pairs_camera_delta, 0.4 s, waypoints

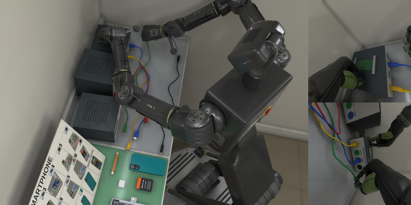R -39 -323 1728, -22 -7 97, -97 12 -21, 1, tips 15 34 124, 16 56 126, 6 44 65, -10 42 58, -21 41 52. L -206 -279 1643, -10 48 87, 44 80 -40, 0, tips 15 -37 125, 16 -56 125, 7 -44 74, -10 -40 66, -21 -39 60. Base. Camera 1345, 8 -54 -84

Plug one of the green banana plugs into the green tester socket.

R: position x=-2 y=+0 z=-27 rotation rx=+1.5 ry=-9.1 rz=-14.8 grip=-1 thumb thumb_x=+1 thumb_y=+8 thumb_z=-2 index index_x=+1 index_y=-8 index_z=-3 middle middle_x=+0 middle_y=+0 middle_z=-1 ring ring_x=-1 ring_y=+0 ring_z=-1 little little_x=+1 little_y=+0 little_z=+0 | L: position x=-1 y=+12 z=+17 rotation rx=-0.3 ry=-0.2 rz=-0.2 thumb thumb_x=+4 thumb_y=-3 thumb_z=+0 index index_x=+0 index_y=-1 index_z=+1 middle middle_x=+0 middle_y=+0 middle_z=+0 ring ring_x=+0 ring_y=+0 ring_z=+0 little little_x=+0 little_y=+0 little_z=-1 | base forward=+0 left=+0 turn_left=+0.0
